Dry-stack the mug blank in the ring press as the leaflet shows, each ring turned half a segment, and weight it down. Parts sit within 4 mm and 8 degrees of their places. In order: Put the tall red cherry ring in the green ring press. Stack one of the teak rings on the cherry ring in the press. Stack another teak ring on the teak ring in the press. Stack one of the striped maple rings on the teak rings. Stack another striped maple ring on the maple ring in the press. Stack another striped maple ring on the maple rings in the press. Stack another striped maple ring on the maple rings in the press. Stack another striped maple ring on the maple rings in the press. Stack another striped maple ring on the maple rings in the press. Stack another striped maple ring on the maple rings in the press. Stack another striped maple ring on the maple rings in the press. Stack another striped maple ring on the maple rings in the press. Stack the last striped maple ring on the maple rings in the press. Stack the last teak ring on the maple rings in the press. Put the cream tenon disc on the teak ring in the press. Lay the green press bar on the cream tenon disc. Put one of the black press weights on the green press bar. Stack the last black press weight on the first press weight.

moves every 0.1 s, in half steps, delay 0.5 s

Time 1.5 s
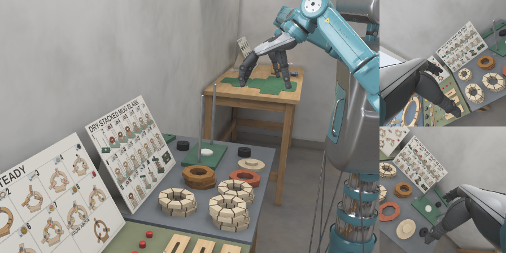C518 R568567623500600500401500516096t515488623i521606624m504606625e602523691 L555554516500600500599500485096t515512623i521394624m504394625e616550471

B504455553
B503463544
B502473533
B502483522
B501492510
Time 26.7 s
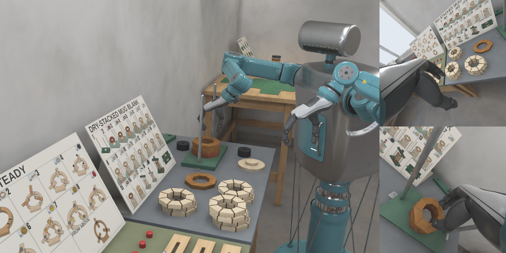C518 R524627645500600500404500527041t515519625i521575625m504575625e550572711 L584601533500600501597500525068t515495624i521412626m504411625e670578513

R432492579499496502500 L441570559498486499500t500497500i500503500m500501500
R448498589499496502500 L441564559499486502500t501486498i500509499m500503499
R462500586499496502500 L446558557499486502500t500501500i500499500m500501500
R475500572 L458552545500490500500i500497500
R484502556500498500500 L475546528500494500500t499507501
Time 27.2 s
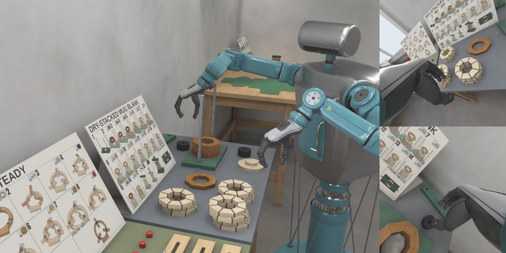C518 R502619655501600500403501522041t515519625i521575625m504575625e552570719 L570621543500600501596500528045t515482624i521423625m504420625e649601513

R492502534 L488532512
R497500516 L496516505
L499506502
hold
R500500500
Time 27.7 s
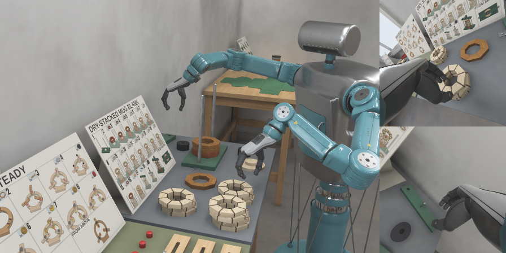C518 R487618677500600500402500519041t515519625i521575625m504575625e556572732 L554640560500600500592500540038t515479624i521426625m504425625e628617524

hold
hold
L501516498t500493500i500505500m500505500
L503530497t500487500i500511500m500511500e515502496
L503530497t500487500i500512500m500512500
L500520500t500498500i500503500m500502500
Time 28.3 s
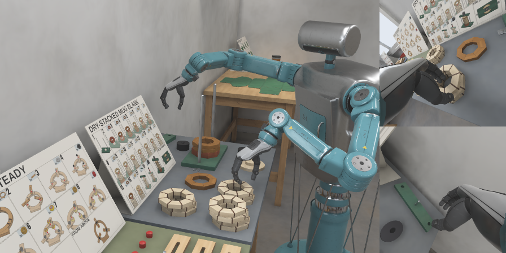C518 R486618682500600500402500518041t515519625i521575625m504575625e557573735 L552644561500600500591500541042t515482625i521425625m504425625e628620526

L500512500t501493498i500504499m500501499
L500506500t502482494i500510497m500504498
Lt503473489i499516494m500509496
Li499517494
Lt503475490i499518494m500510497
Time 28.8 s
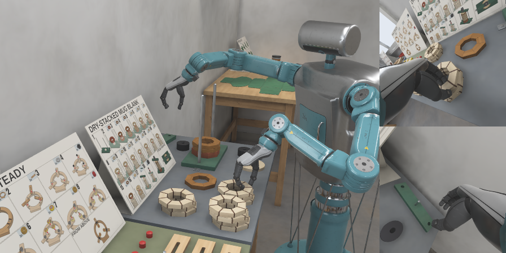C518 R486618682500600500402500518041t515519625i521575625m504575625e557573735 L553649561500600500591500541022t515471625i521434625m504434625e630620526

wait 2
L499490508m501509497
L497480521
L493474550500504500500
L489474576500506500500
L489472595500508500500
L491472605500510500500
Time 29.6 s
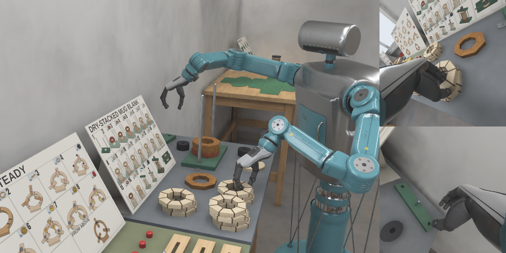C518 R486618682500600500402500518041t515519625i521575625m504575625e557573735 L553650561500600500591500541018t515469624i521436625m504435625e630621526

L494472609500512500500
L496474609500514500500e429496567
L497476610500514500500e431480562
L497476610500514500500e430460554
L493478610500516500500e431442553
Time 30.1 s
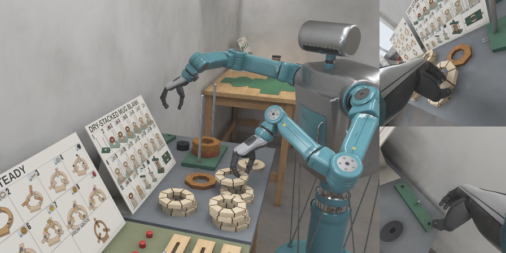C518 R486618682500600500402500518041t515519625i521575625m504575625e557573735 L551644576500600500593500538018t515468624i521435625m505435625e618623534

L487482610502516501500e435432554
L475486607502514501500e439428559
L463490604502512501500e446424564
L451496596502510501500e459438569
L445502585502510501500e472464573
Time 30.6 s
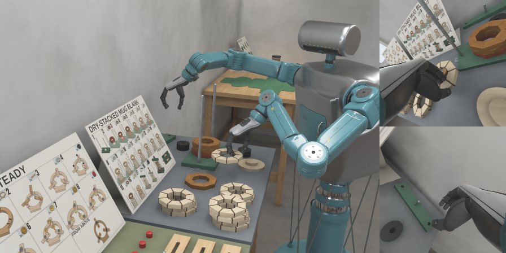C518 R486618682500600500402500518041t515519625i521575625m504575625e557573735 L549637605500600500596500527018t515468624i521435625m505435625e599619550

L451506568e483484564
L460506550502504501500e487484549
L476506531e492482527
L487504514e495486511
L496502505e499494502
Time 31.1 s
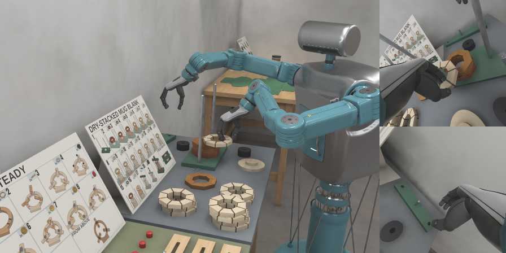C518 R486618682500600500402500518041t515519625i521575625m504575625e557573735 L541634633500600500599500515018t515468624i521435625m505435625e584601567

hold
hold
Lt502476491m500510496
hold
L500506500t501487496i500509497m500505498
